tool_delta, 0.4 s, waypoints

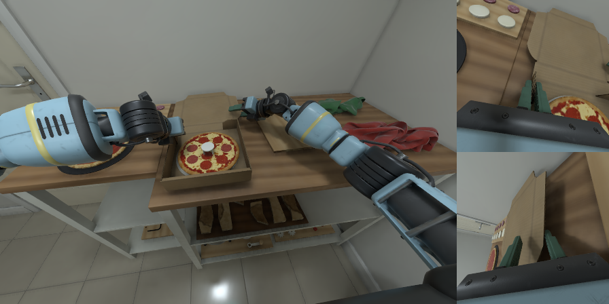R 31 322 596, -73 40 55, 65 67 37, 46. L -189 316 432, -4 68 73, 98 -10 15, 8. Base. Camera 375, 0 68 73, 100 0 0

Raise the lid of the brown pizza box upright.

R521469478513483474499 L485498514506495507492 B500500500
